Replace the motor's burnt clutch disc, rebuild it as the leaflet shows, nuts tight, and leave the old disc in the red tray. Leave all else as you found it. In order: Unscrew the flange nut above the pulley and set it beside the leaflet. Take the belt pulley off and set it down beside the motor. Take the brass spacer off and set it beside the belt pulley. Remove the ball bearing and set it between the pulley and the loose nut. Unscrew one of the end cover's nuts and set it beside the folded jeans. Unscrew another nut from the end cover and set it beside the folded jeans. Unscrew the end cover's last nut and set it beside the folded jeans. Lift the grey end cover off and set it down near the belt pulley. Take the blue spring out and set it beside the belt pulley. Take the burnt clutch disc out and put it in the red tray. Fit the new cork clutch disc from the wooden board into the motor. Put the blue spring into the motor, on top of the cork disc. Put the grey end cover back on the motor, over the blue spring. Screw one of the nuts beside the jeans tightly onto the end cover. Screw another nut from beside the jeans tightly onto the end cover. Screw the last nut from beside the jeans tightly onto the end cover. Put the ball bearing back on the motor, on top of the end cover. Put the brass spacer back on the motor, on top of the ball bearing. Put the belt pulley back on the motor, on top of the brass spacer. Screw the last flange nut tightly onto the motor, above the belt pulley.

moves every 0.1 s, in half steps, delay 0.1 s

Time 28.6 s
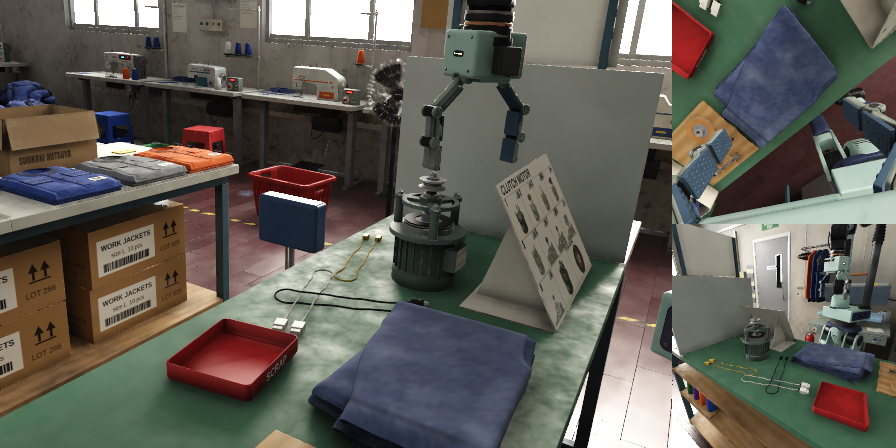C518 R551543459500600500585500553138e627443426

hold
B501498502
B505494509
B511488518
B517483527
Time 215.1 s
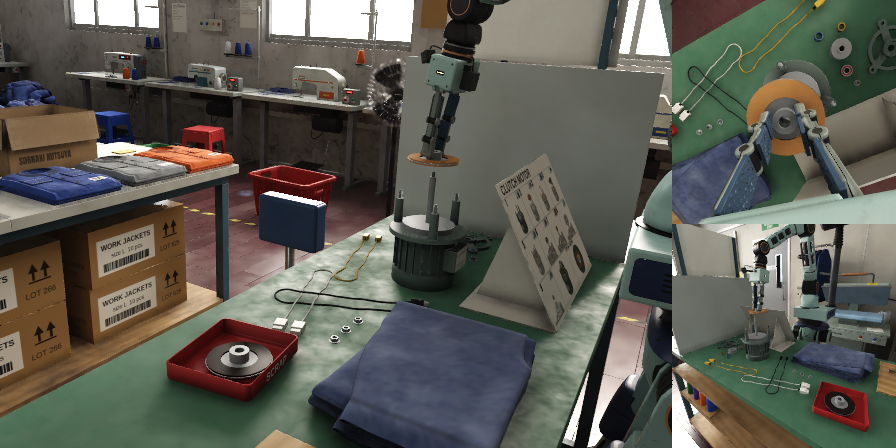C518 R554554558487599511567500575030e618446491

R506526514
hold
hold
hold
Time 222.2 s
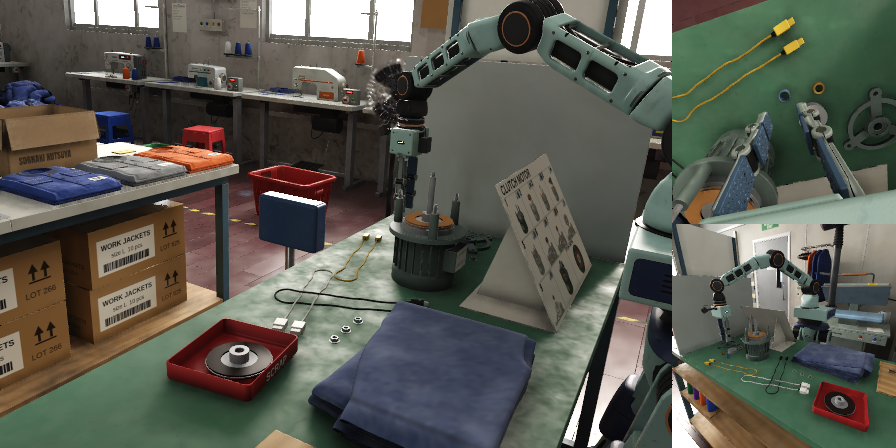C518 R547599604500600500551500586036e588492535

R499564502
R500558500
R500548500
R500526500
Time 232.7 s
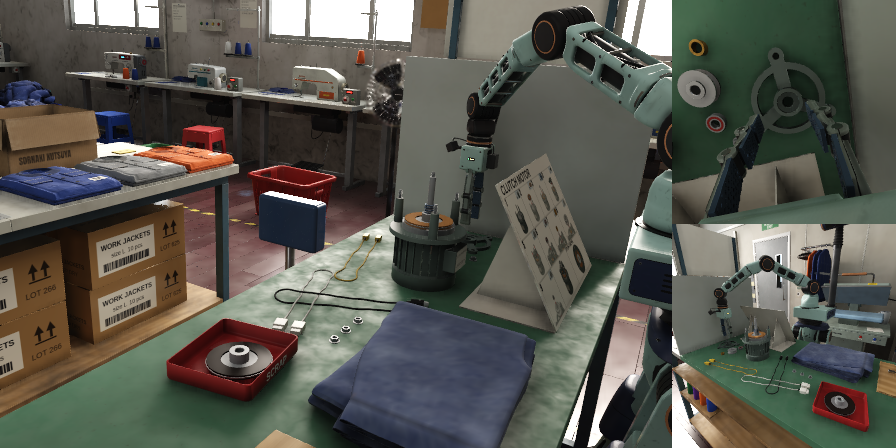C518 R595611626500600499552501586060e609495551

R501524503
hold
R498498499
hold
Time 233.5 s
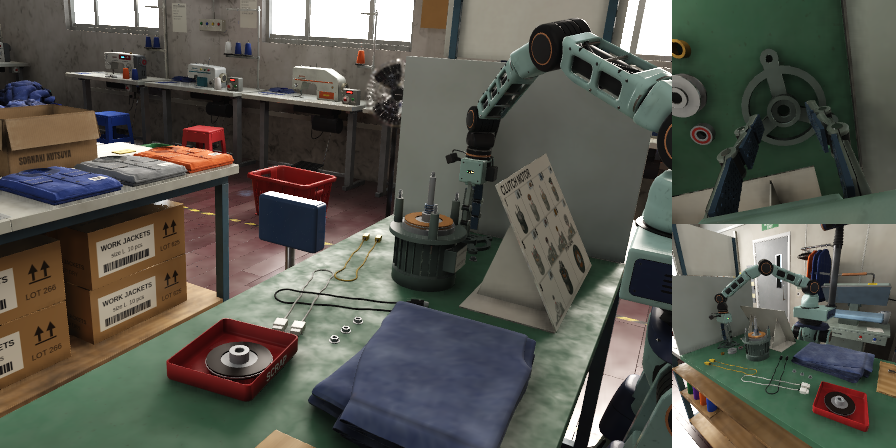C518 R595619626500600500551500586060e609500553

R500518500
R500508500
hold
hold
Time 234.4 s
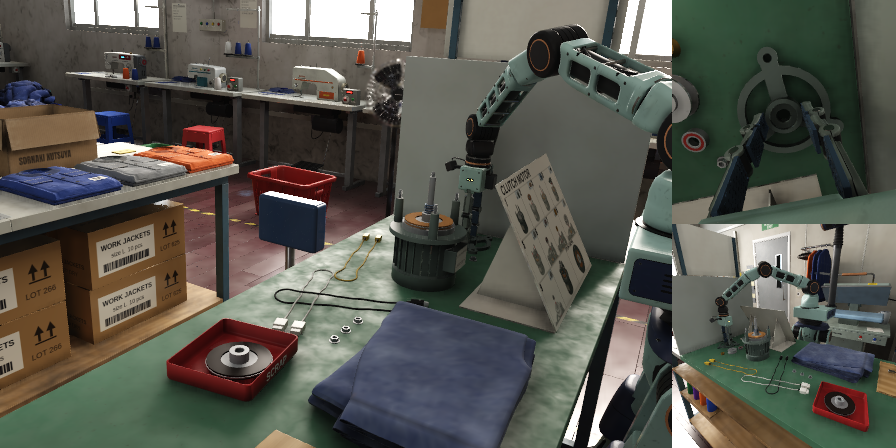C518 R595623626500600500551500586048e609503554

R500500500500500500490
R500500500500500500490
hold
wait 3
R500468500e494482490
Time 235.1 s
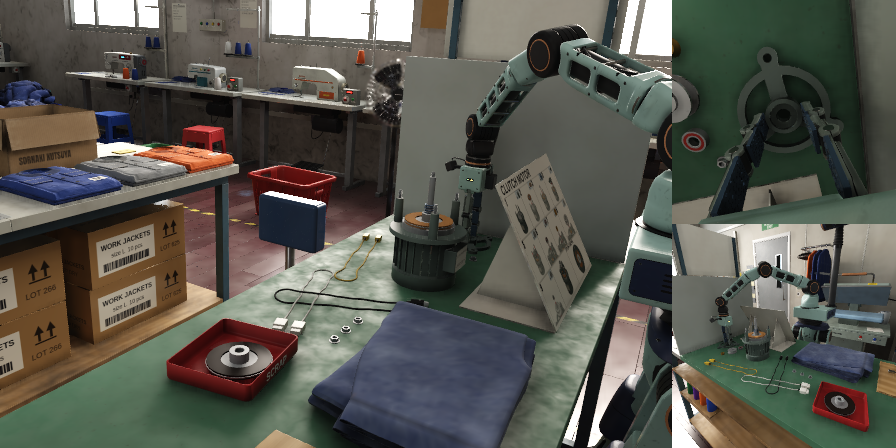C518 R595623626500600500552500586047e609503554

R497436496
R489410486
R482404469
R474404457
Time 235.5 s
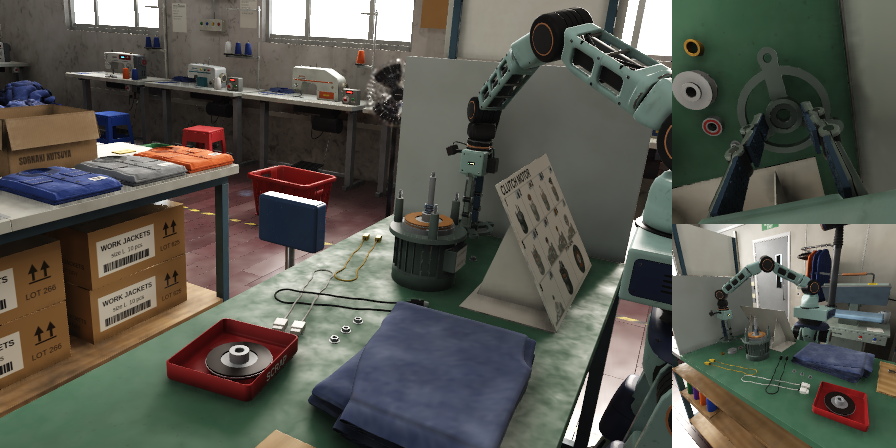C518 R594609624500600500552500586047e608495551

R471410449
R468412447
R468414447
R468412447
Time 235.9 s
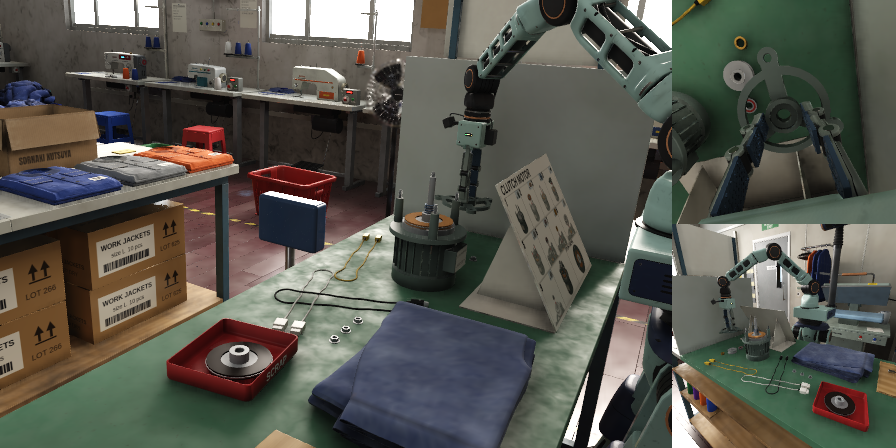C518 R587590614500600501552500586047e607479539

R469412445
R467414444
R466420441
R461426437
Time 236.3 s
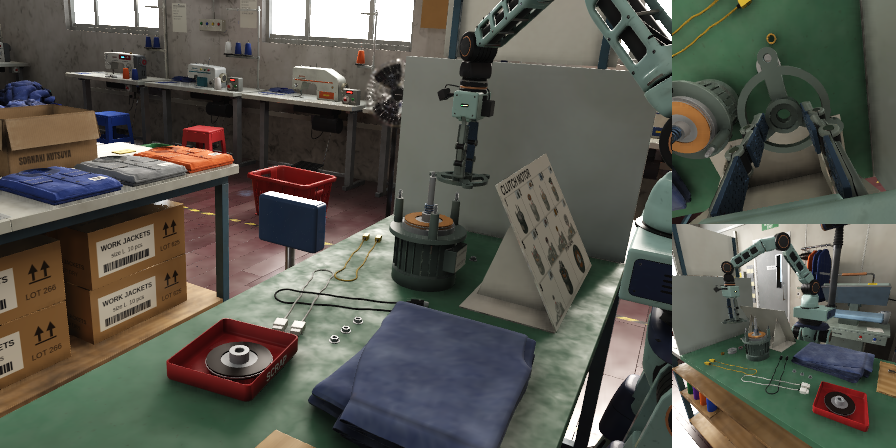C518 R580572602500600500552500586047e607467527

R458430431
R454440425
R454450420
R450464418
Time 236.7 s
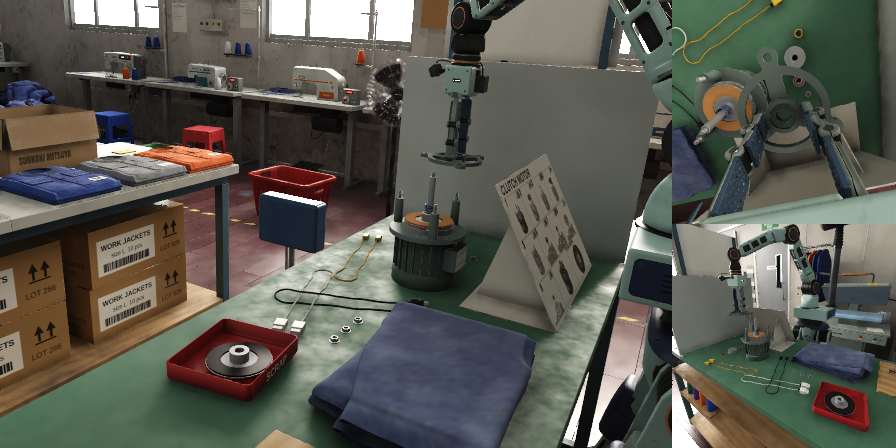C518 R571558586500600500552500586047e609458514

R448476415
R447488412
R450498416
R465516439
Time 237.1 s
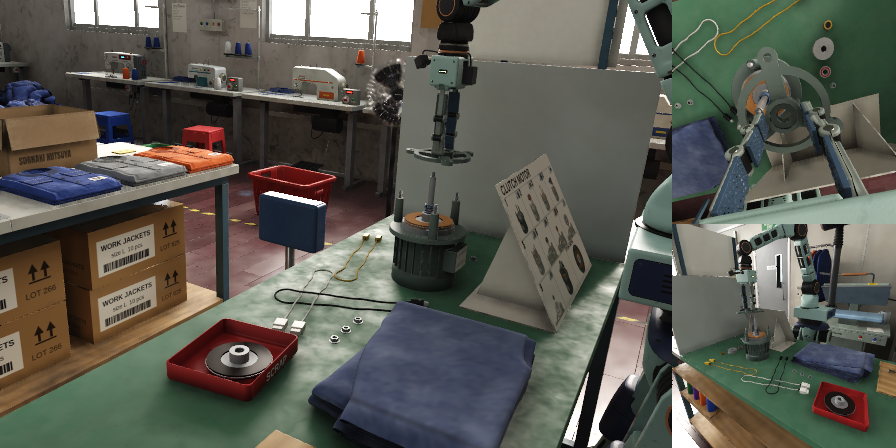C518 R560554568500600500552500586047e610453503

R483530467
R494524490
hold
R500496500500498500500
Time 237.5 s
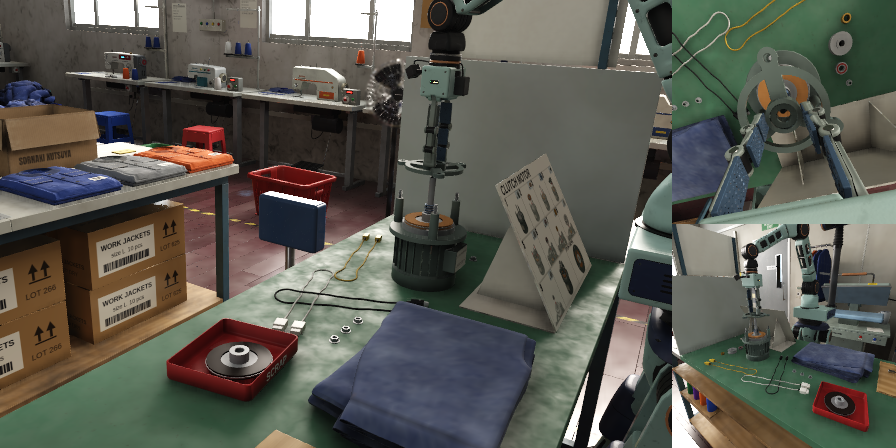C518 R556559561500600500552500586047e609452500

hold
R500498500
R500502500e493500497
R499508497
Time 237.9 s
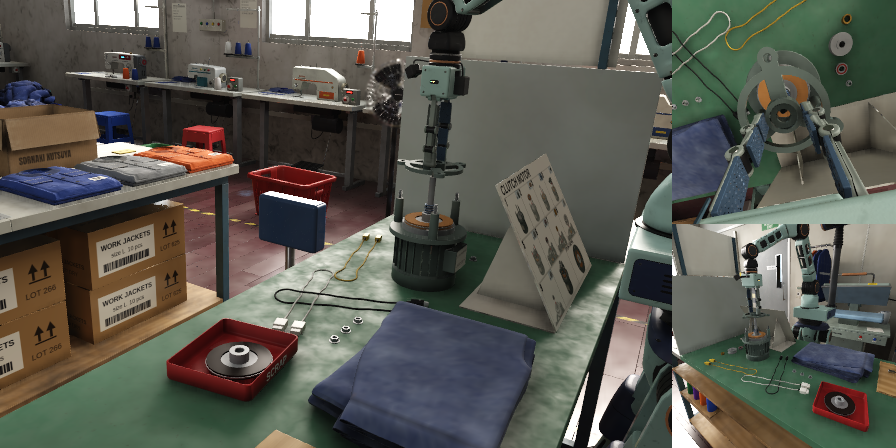C518 R556559561500600500551500586047e609452501

R499510497
R500510500
R500508500
R500508500
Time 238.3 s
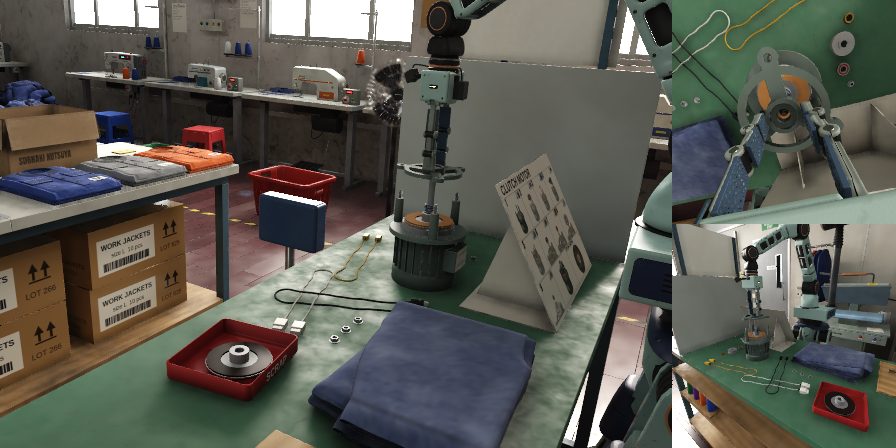C518 R556562561500600500551500586047e607453500

R500508500
R500508500
R500508500
R503508499
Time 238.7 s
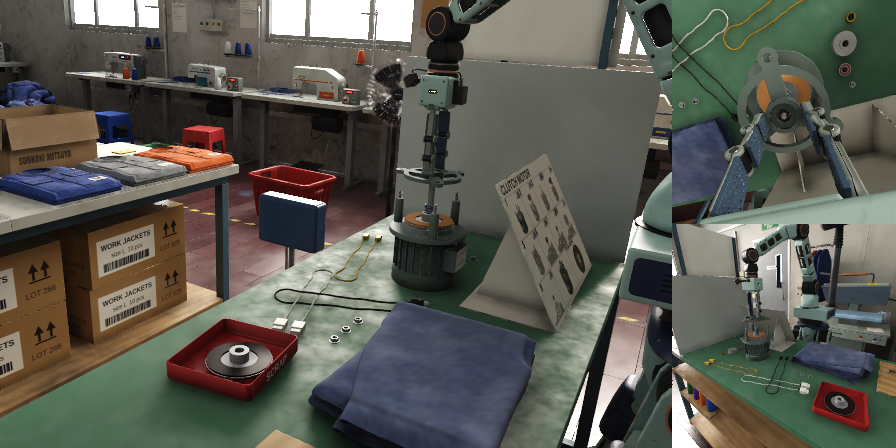C518 R555564561500600500551500586047e606453501

R503508499
R500508500
R500508500
R500508500
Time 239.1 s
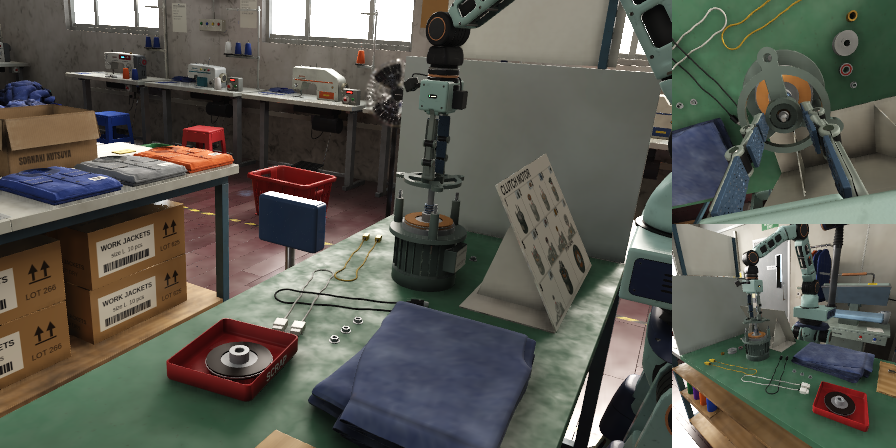C518 R556566561500600500551500586047e606454502

R500508500
R500508500
R501508498
R501508498
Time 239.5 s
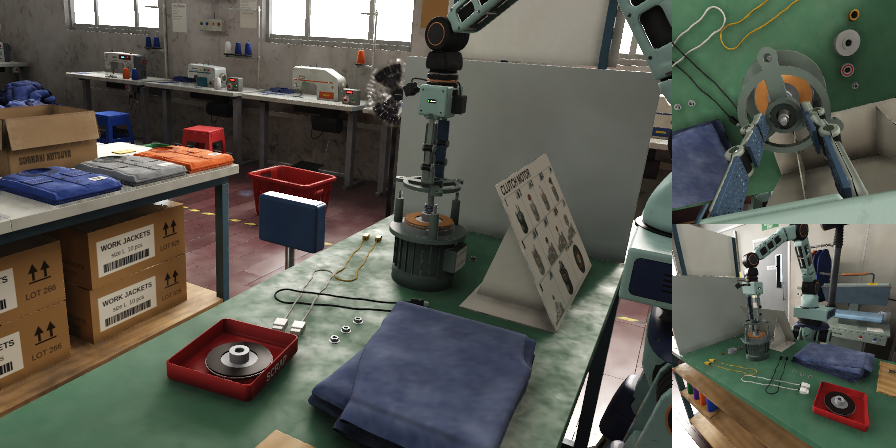C518 R556569561500600500551500586047e605454502

R500508500
R500508500
R500508500
R500508500
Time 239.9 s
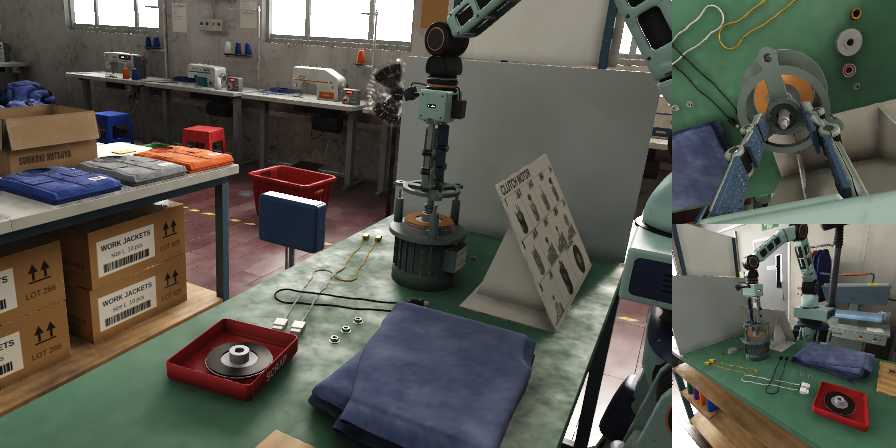C518 R556571561500600500551500586047e604455503

R500510500
R500510500
R500508500
R501508498
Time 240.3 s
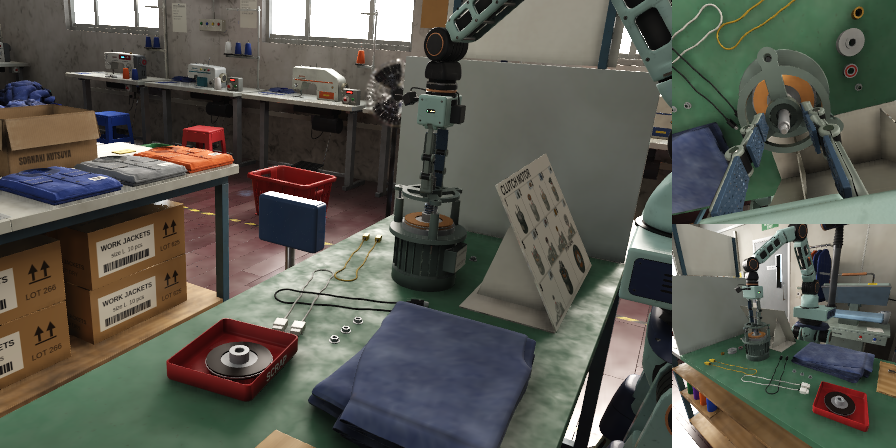C518 R556574561500600500551500586047e603456503

R500510500
R500510500
R500508500
R500506500
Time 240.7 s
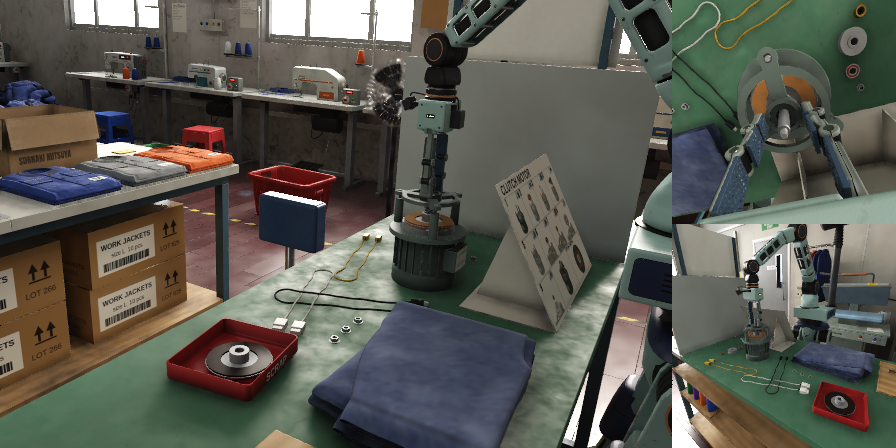C518 R556576561500600500551500586047e602457504

R500508500
R500508500
hold
hold
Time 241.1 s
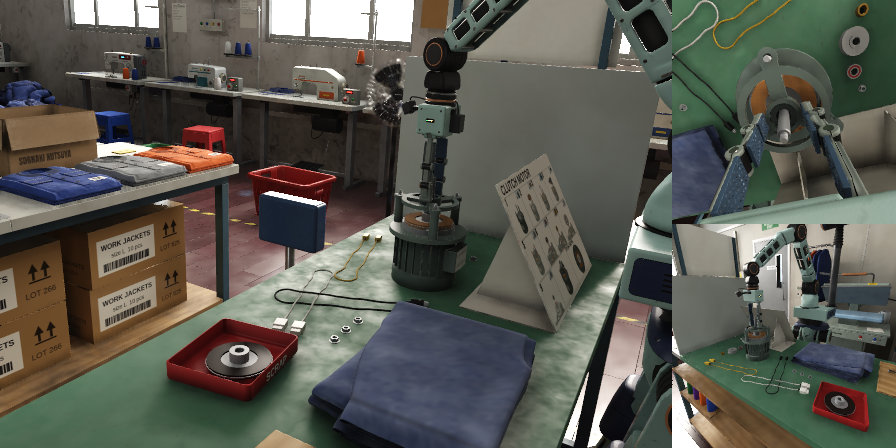C518 R556578561500600500551500586047e601457505

R500500500500500500513
hold
hold
hold
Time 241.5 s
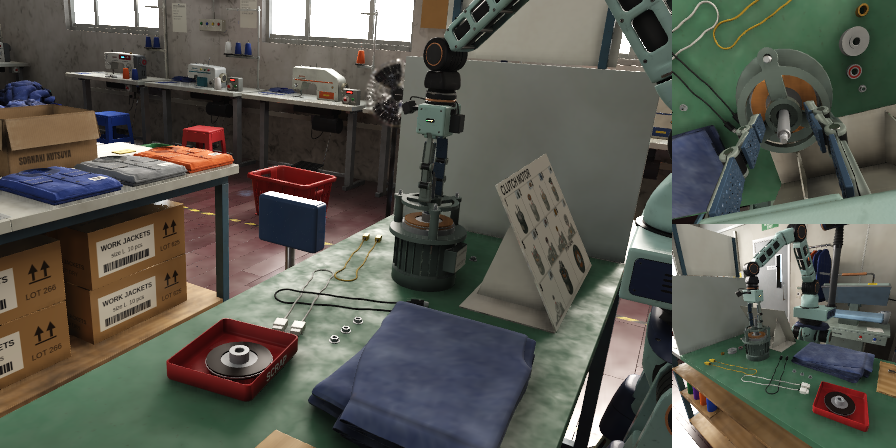C518 R556578561500600500551500586060e601457505

R500496500
R500468500
R501436498
R499412497500494500500
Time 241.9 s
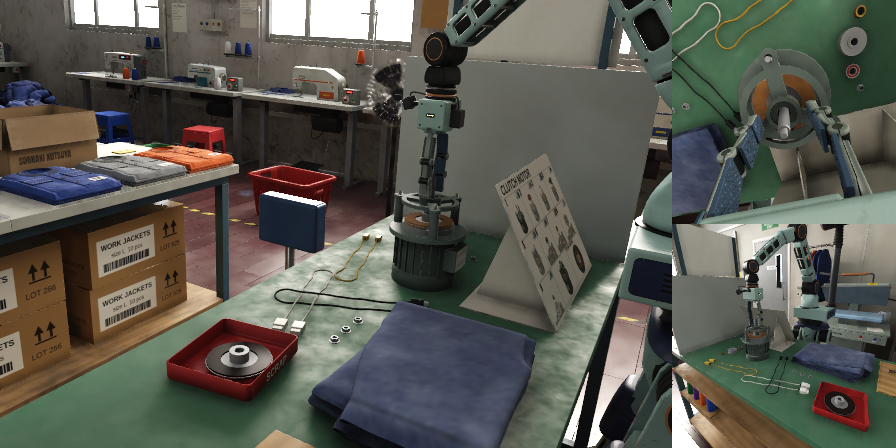C518 R556573561500600500551500586060e602456504

R496412494500486500463
R484438474500476500500
R468470451501466498500
R455494436501462498500
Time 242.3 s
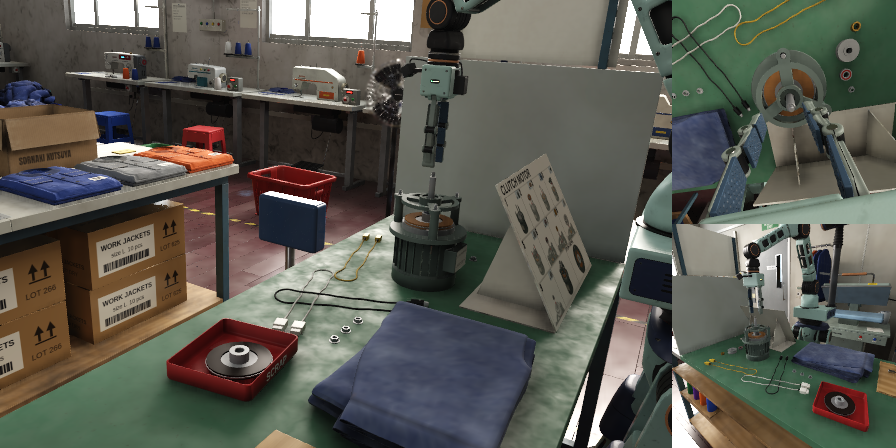C518 R553558557499600500539500592047e609452499

R452508433500462500500
R454522434498462499500
R455534436498462499500
R457546437500462500500
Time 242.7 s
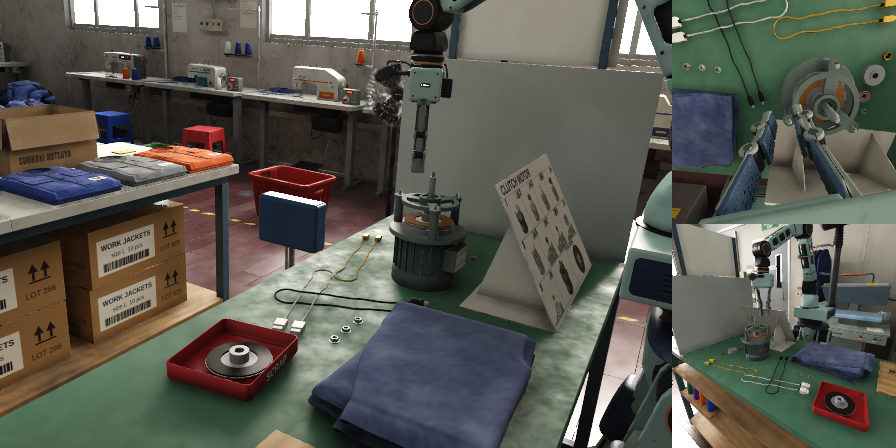C518 R543560543500600500511500599023e607451496

R458552440499462502500
R461554443499462502500
R462558446500462500500
R465562448500462500500
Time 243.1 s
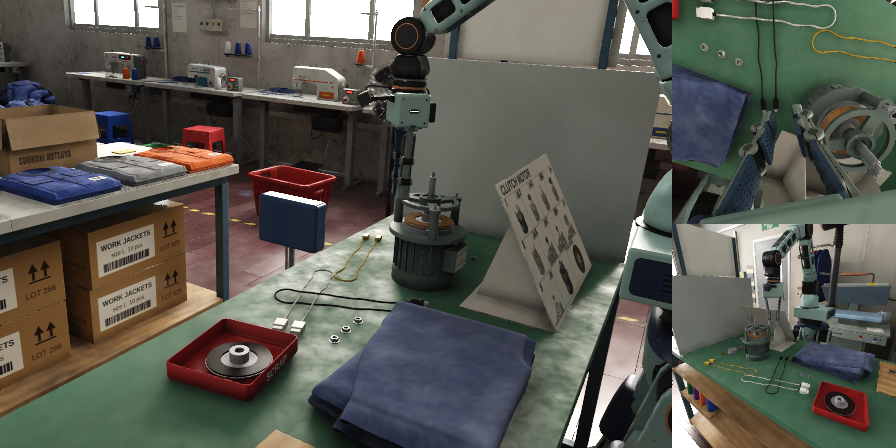C518 R534572530500600500482500598023e601454495

R464566450499464502500
R467566453499464502500
R467568453500462500500
R466566450500462500500
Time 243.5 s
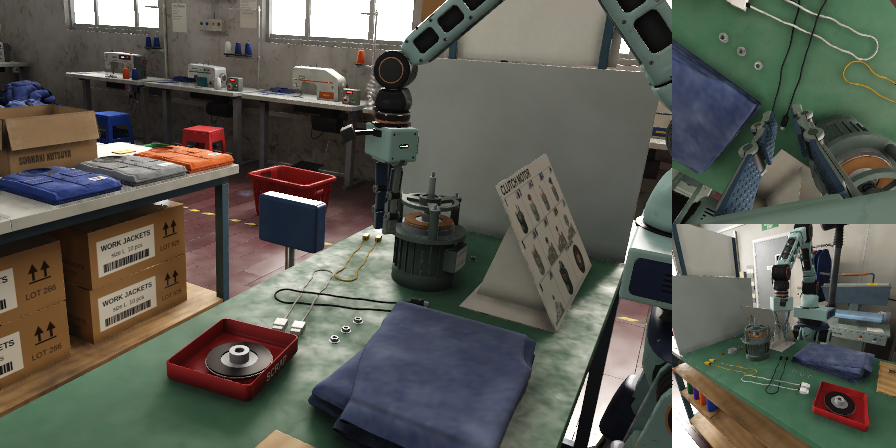C518 R527586520501600500455500589023e592460495

R466566450499462502500e457536493
R467566453499462502500
R470566457499464502500
R474572465499464502500
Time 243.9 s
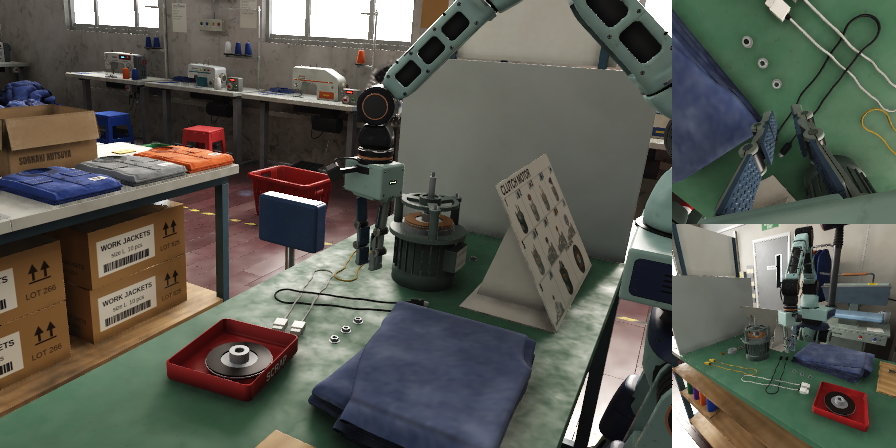C518 R520601509501600500432501573023e582468494

R484574477501464503500
R491566487501470503500
R497550496499478502500
R500526500500488500500
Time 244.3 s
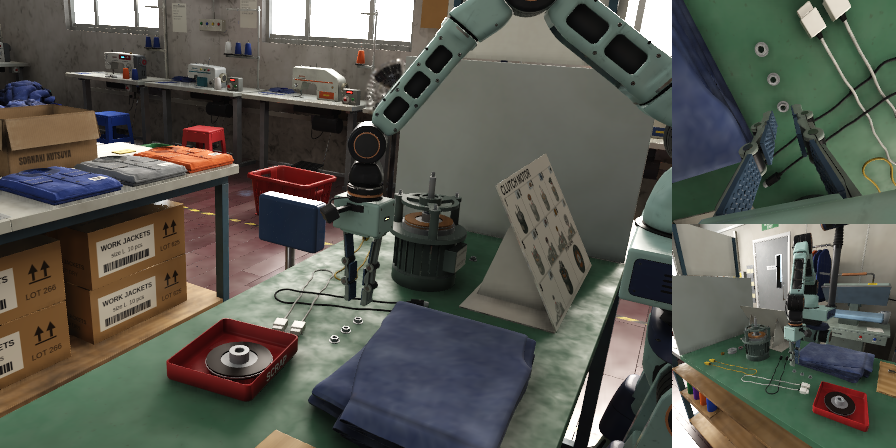C518 R516616505500600500416500555023e574478495

R502508501
hold
hold
hold
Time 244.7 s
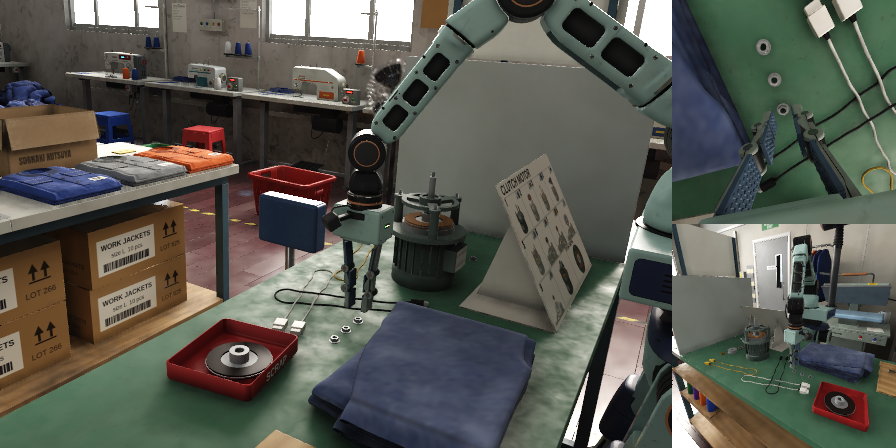C518 R517618505500600500414500552023e573480496

hold
R500518500
R500536500
R500536500
R500522500
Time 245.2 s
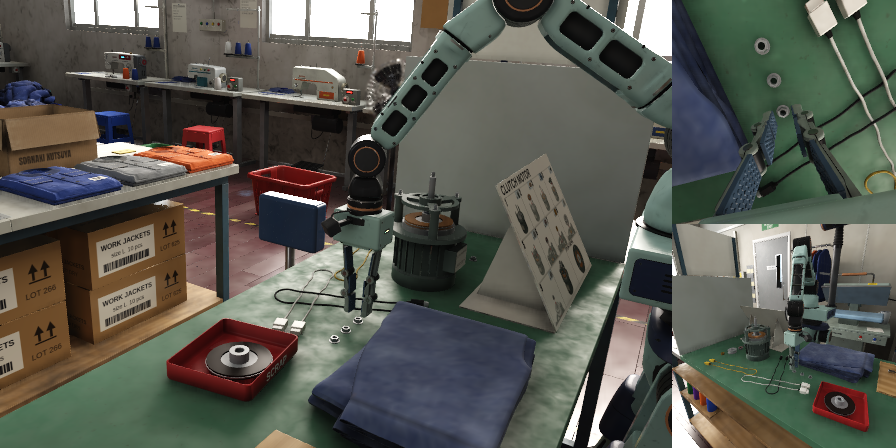C518 R517622505500600500414500552023e571483497

R500510500
hold
hold
R500498500500500500477
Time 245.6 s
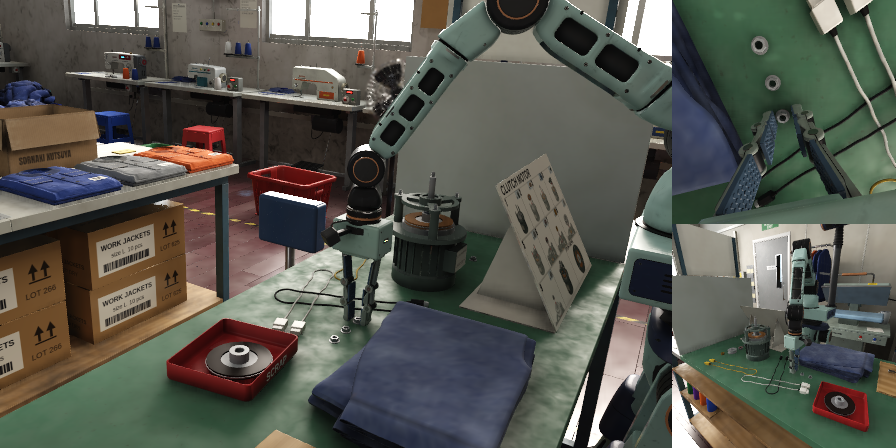C518 R517625505500600500414500552023e570485497

hold
R500500500
hold
hold
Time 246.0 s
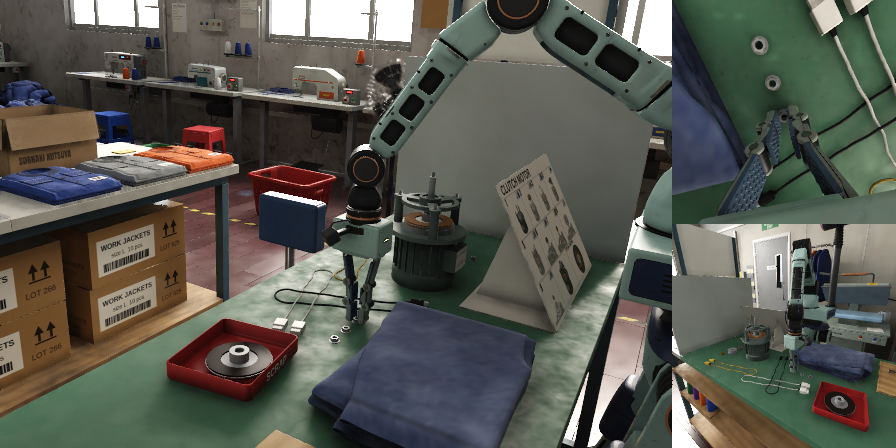C518 R517625505500600500414500552013e570485497

hold
hold
hold
R500470500
R501438503500498500500
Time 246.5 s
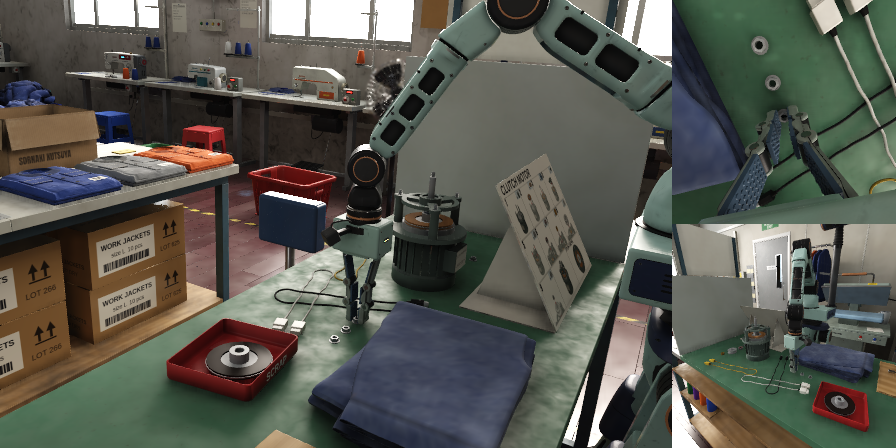C518 R517625505500600500414500552012e570485497

R503412508500494500500
R509406518500492500500
R514410540500492500500
R522422561499492497500
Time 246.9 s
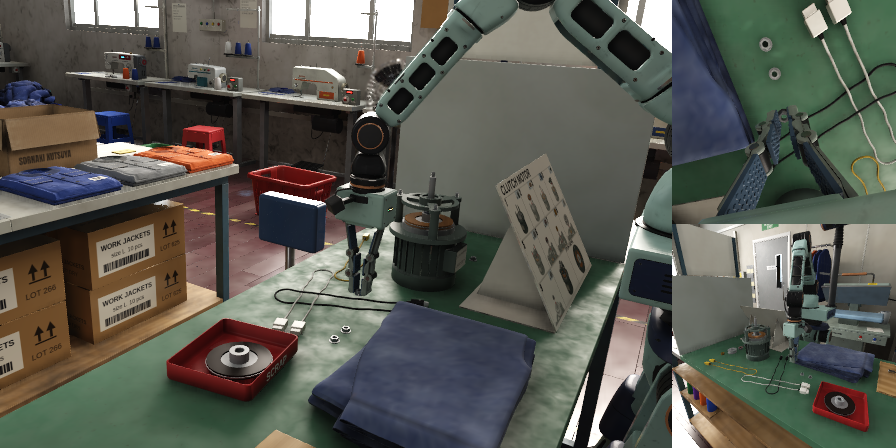C518 R517608507499600500413499549012e578474497

R524430569499490497500
R525430572498490499500
R526430570500492500500
R525430572501492498500
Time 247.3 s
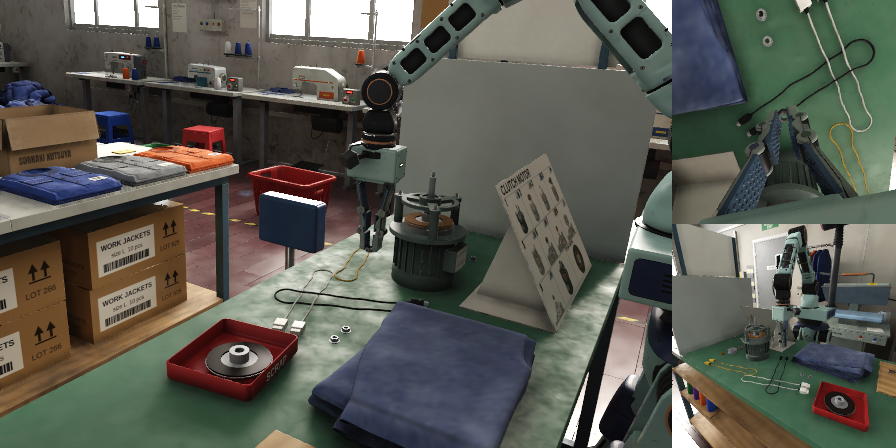C518 R522592521500600500409500542012e589466503

R524430574501490498500
R525434577501490498500
R529444578500492500500
R530454585500492500500
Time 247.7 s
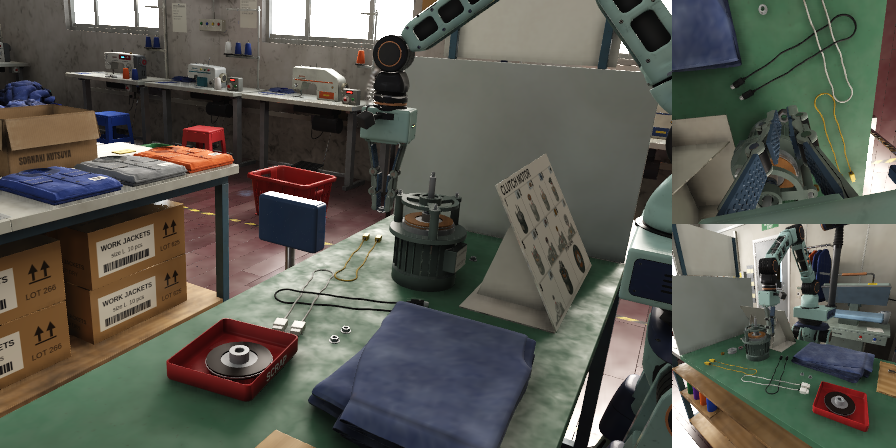C518 R528577537500600500407500536012e598461507

R531468593500492500500
R534480596501490498500
R534490596501490498500
R532500591500492500500
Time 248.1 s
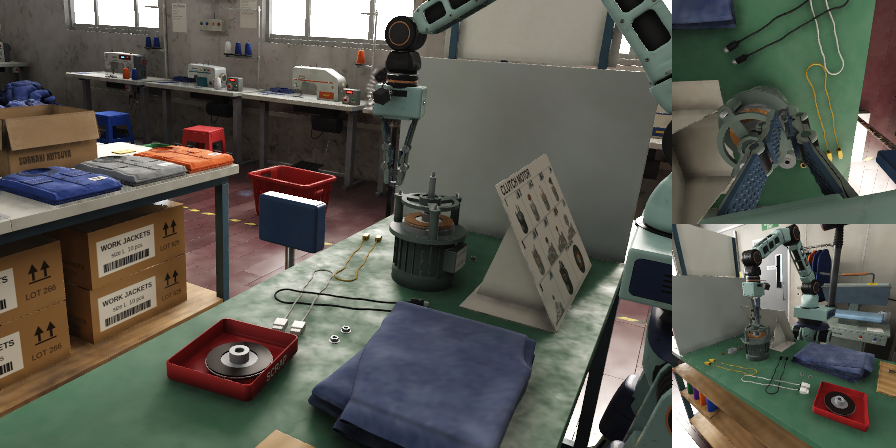C518 R535569556500600500404500530012e603461514

R522520564502494501500
R512534535502494501500e492516516
R503526512
hold
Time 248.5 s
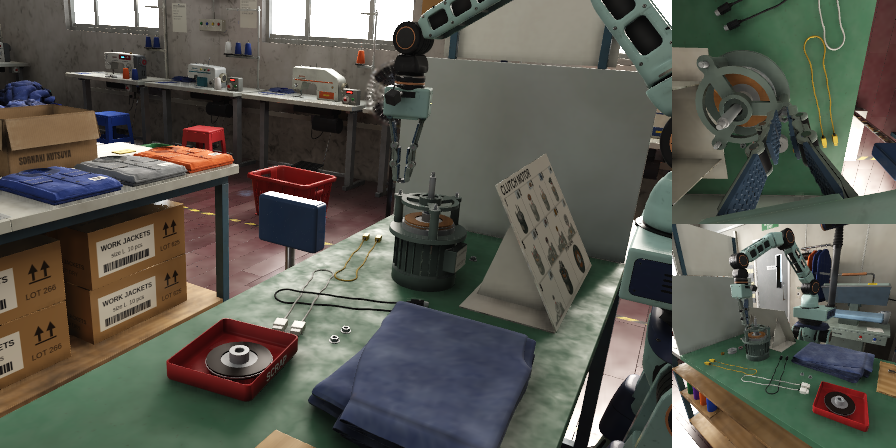C518 R540572570500600499403500524012e603465521

hold
hold
hold
R498504499
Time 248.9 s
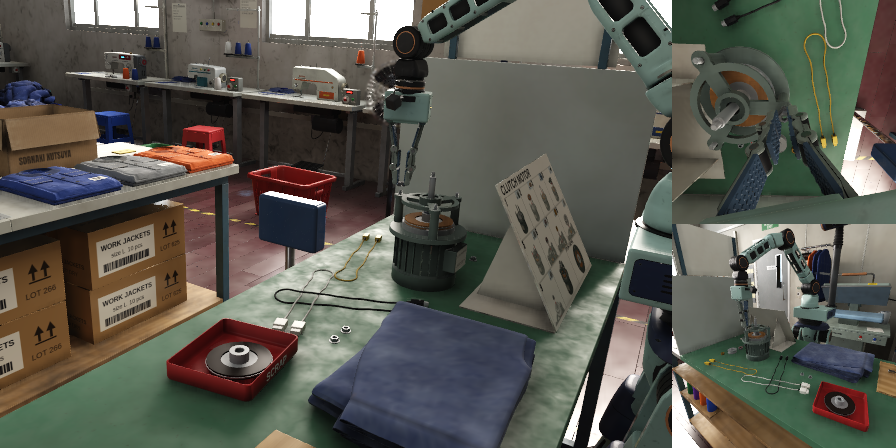C518 R540573571500600500403500524012e603465521

R499508497
R499510497
R498508499
R500508500
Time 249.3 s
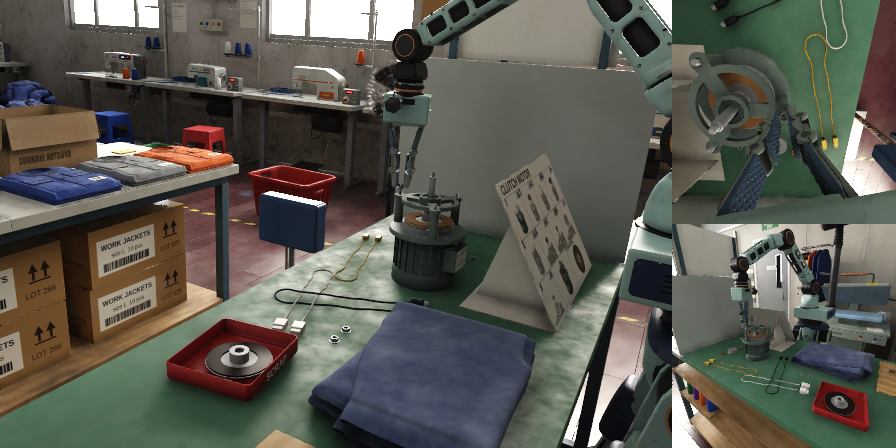C518 R540575570500600500403500524012e602466521

R500510500
R500510500
R499510502
hold
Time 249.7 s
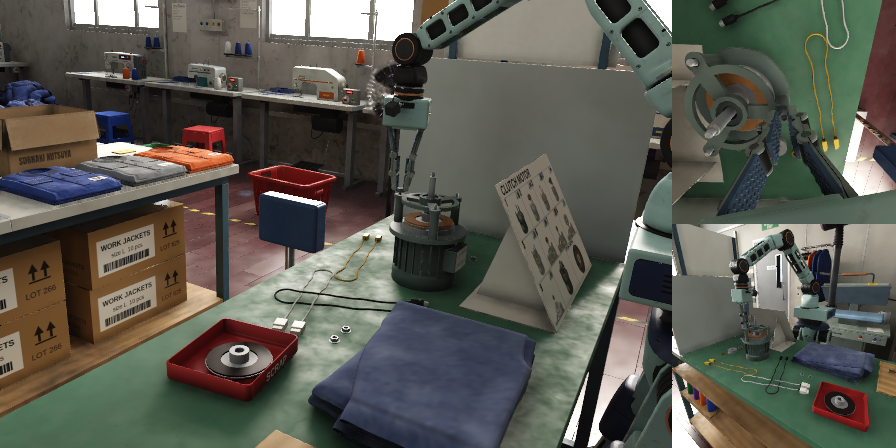C518 R540577570500600500403500524012e602466522

hold
R497500501
hold
R497500501500506500500
R497500501500542500500
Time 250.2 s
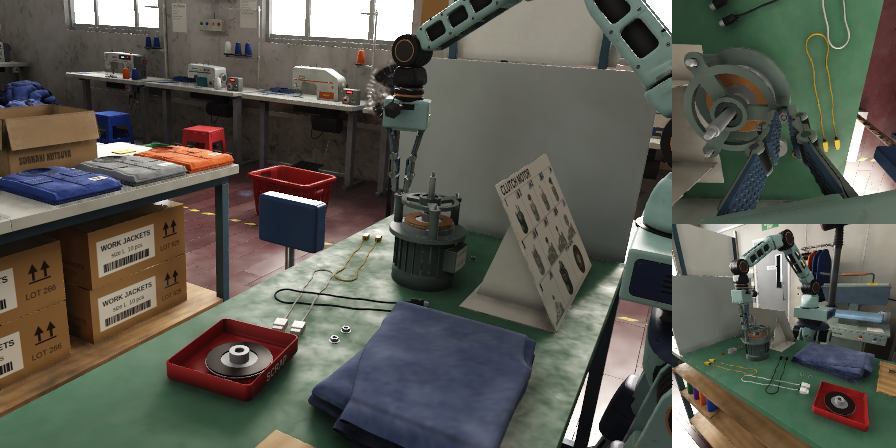C518 R540577570500600500403500524012e602467522

R497500501500582500500
R497500501500600500500
R497500501500604500500
R497502501500604500500
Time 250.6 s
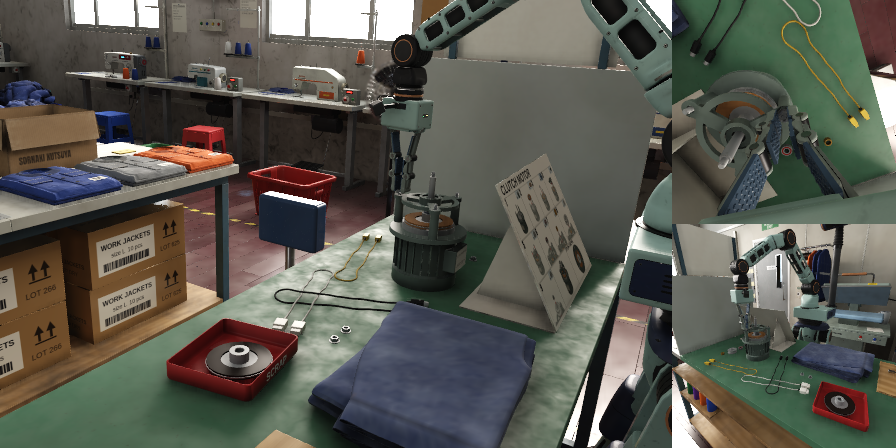C518 R540577570500600500433500574012e599466520

R498502499500606500500
R498502499500606500500
R498502499500604500500
R498502499500604500500
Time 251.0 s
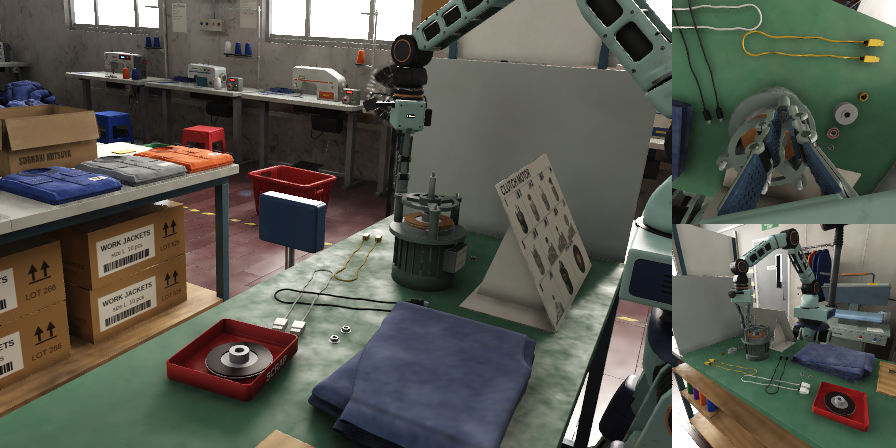C518 R540577570500600500505500600012e595467515

R498502499500604500500
R498502499500602500500
R498502499500602500500
R498502499500602500500e475508474
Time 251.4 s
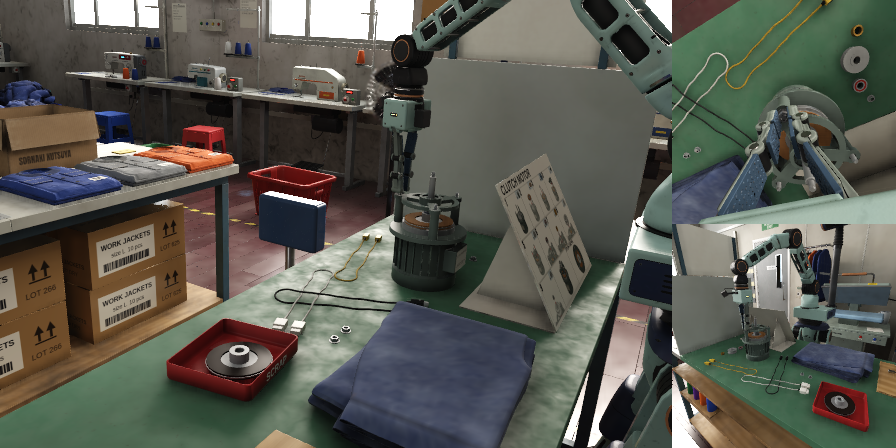C518 R540577570500600500573500568012e592467511

R498502499500604500500
R498502499500604500500
R498502499500604500500
R498502499500602500500
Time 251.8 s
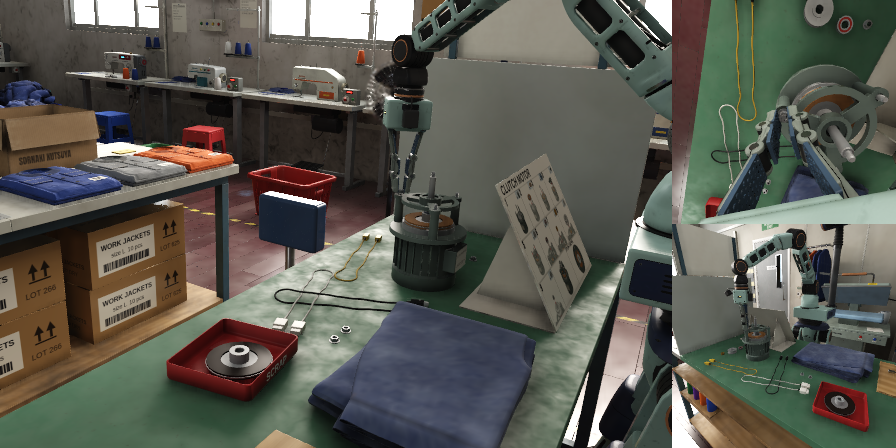C518 R540577571500600500600500497012e587469506

R496502498500602500500
R496502498498602499500
R496504498500604500500
R496504498500604500500
